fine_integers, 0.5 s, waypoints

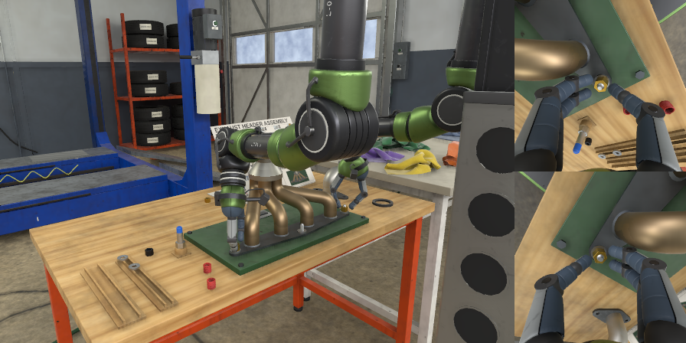R 403 -213 54, 12 11 -99, 70 70 16, 24, tips 0 -21 145, 12 20 147, -12 20 147. L 401 207 55, 14 -12 -98, -73 66 -18, 23, tips 0 20 146, 12 -19 146, -12 -20 147. Base. Camera -311 693 453, 76 -60 -25, -62 -78 -1
40268,-21258,5416,11762,28345,2328,2390,0,-2091,14511,1152,2018,14660,-1151,2001,14679,40057,20706,5486,-12433,27848,-2532,2270,0,2045,14557,1151,-1891,14631,-1152,-1980,14669,0,0,0

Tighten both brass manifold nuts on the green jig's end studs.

40432,-21339,5388,-7459,30763,1919,2370,0,-2017,14505,1151,2046,14662,-1152,1980,14677,39818,20436,5359,-26153,14977,-1236,2337,0,2036,14562,1152,-1961,14618,-1151,-1993,14678,-6,-4,0
